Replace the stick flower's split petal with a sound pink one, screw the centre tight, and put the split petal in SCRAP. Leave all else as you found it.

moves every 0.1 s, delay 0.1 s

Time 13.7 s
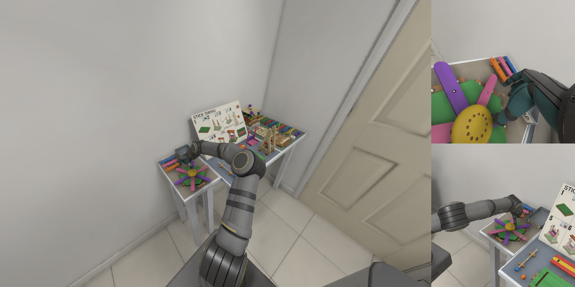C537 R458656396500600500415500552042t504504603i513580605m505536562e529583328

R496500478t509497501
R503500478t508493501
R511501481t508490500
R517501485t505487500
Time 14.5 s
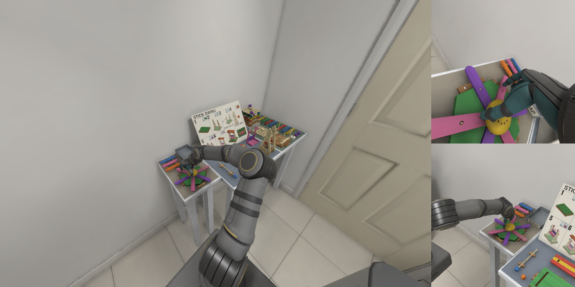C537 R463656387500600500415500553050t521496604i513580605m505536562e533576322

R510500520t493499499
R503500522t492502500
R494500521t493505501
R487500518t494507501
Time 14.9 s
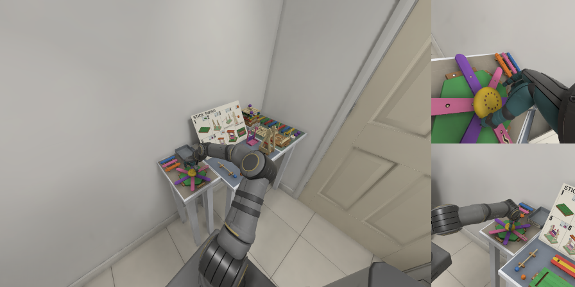C537 R467656394500600500415500553055t514491603i513580605m505536562e535580324

R481500512t497509501e487509512
R477500505t501509501
R477500497t504507501
R479500490t507505501
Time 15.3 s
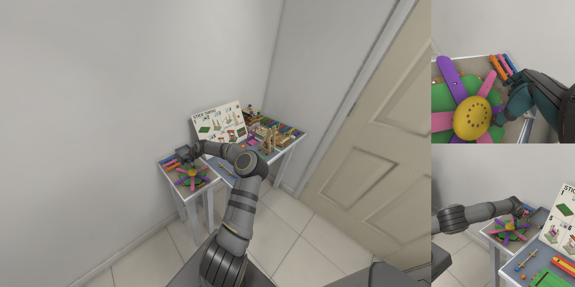C537 R461656398500600500415500552046t504499603i513580605m505536562e531583328

R484500483
R489500479t510499501
R498500477t509495501
R506500479t509492500
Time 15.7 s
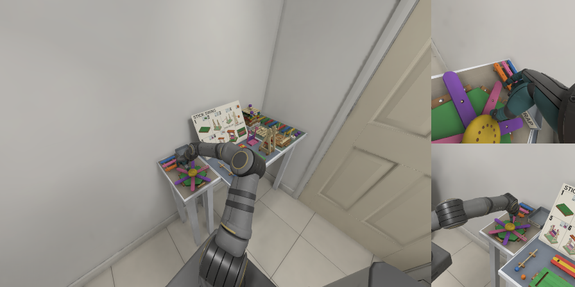C537 R456655392500600500415500552037t510508604i513580605m505536562e528580327

R514500483t507490500
R519500488t503488499
R521500496t499489499
R521501502t496491499
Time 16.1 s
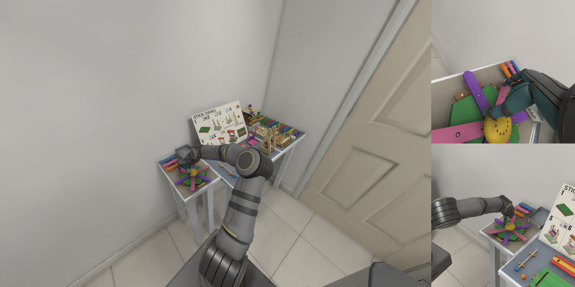C537 R460655387500600500415500553043t521502605i513580605m505536562e531576323

R517500507t495493499
R512500508t494497499
R506500507t493500500
R502500503t494503500
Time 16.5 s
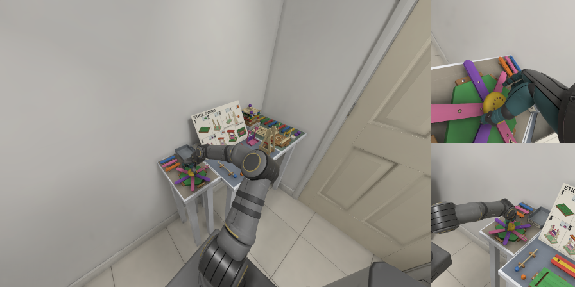C537 R466656388500600500415500553052t517494603i513580605m505536562e535577322

R500500501t494504500
Rt496505500
Rt498506500
Rt499506501
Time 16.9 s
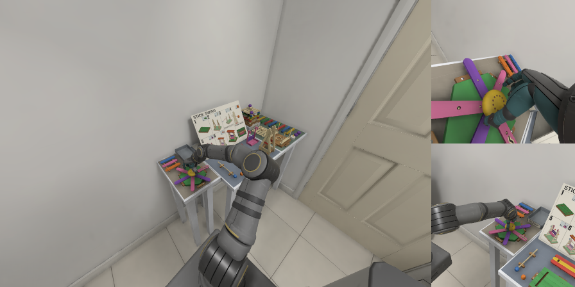C537 R466656389500600500415500553051t512495603i513580605m505536562e536578322

Rt500507501
Rt501508501
R500500507t502509501
R501500515t502509501
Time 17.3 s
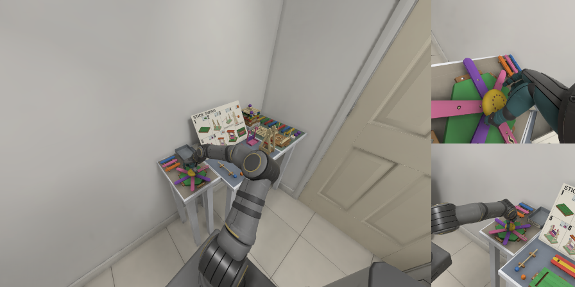C537 R466656389500600500415500553049t512496604i513580605m505536562e536578322

R505500516t502510501
R507500509
R507500493t504509501
R504500478t504506500
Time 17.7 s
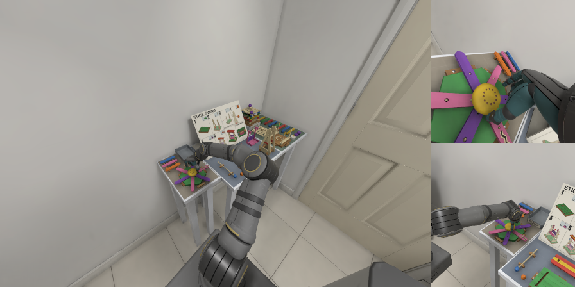C537 R469656393500600500415500553044t512502604i513580605m505536562e536581324

R500500478t504504500
R499499487t503502500
Rt499496501
R500500500t497501500i499498500
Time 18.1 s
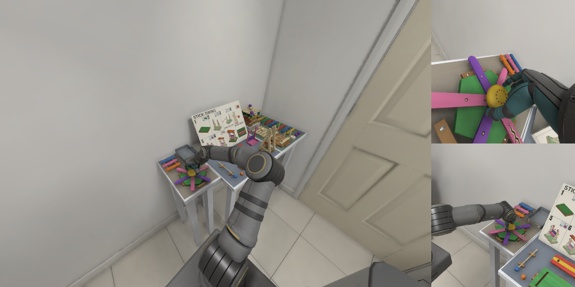C537 R470655387500600500415500553040t516506604i513580605m505536562e538577320

Rt497504500i500495500
Rt498502500
Rt499503500i500495500
Ri500495500
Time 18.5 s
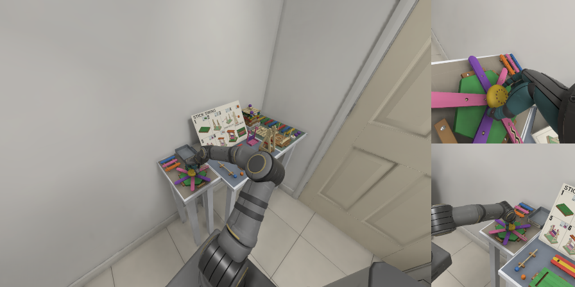C537 R470656387500600500415500553036t513507605i513575605m505536562e538577320

Ri500495500
Rt500502500i500495500
Rt500503500i500495500
Rt500498500i500495500
Rt500503500i500496500
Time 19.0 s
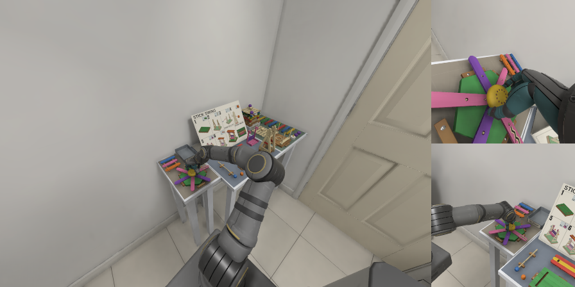C537 R470656387500600500415500553032t513509605i513569605m505536562e538577320

Rt500509499i500492499m500500498
Rt501515498i501488498m500500497
R500500500500499500500
R500499500500494500500t501515498i502485498m500500497
R500499500500487500500i501485498m500500497
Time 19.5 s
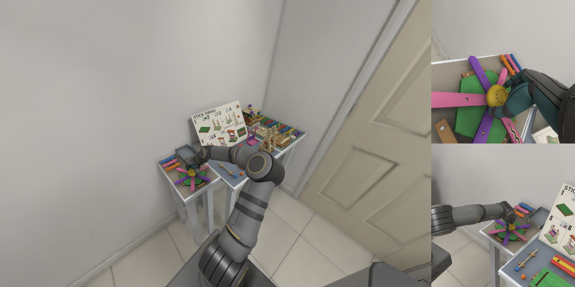C537 R470656387500600500415500552029t513510604i513568605m505536559e538577320

R500500501500482500500e514526511
R500500501500479500500m500500497
R500500501500480500500
R499499500500481500500
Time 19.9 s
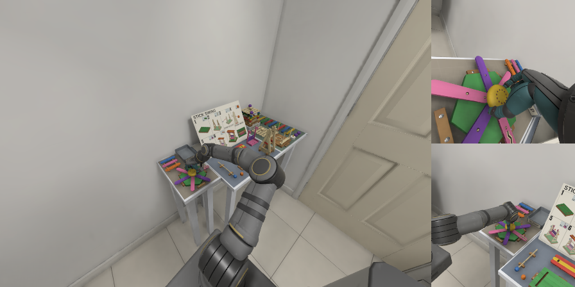C537 R470656387500600500406500534029t513510604i513568605m505537556e542585323

R499499500500486500500t500514498m500500498
R499498500500492500500
R499497500
R499496500
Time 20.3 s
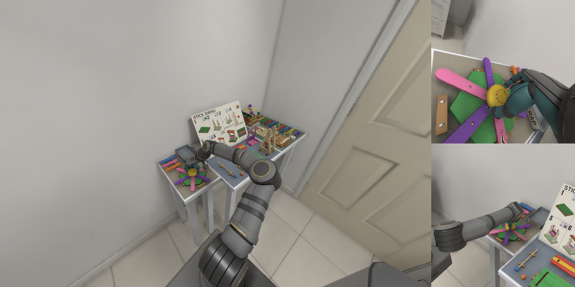C537 R470656387500600500401500516029t513510604i512568605m505537554e543591326

R500496500m500501499
hold
R500498500
hold
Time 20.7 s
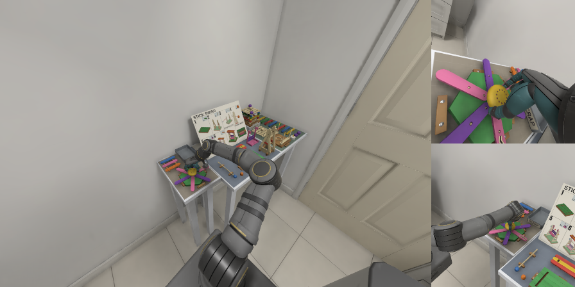C537 R470654387500600500401500515030t513510604i512568605m505537553e543590326

hold
hold
R498496499500502500500
R495493497500505500500
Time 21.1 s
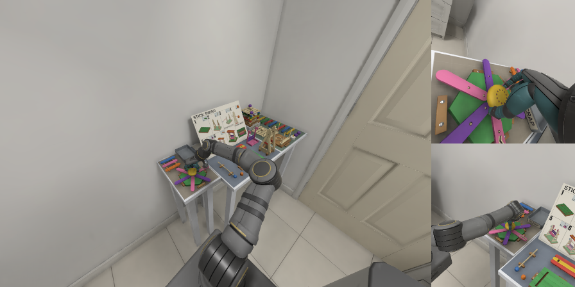C537 R470654387500600500401500516030t513510604i512568605m505538553e543590326

R491493494500509500500
R489496491499513500500
R487499489500517500500
R486500489500518500500
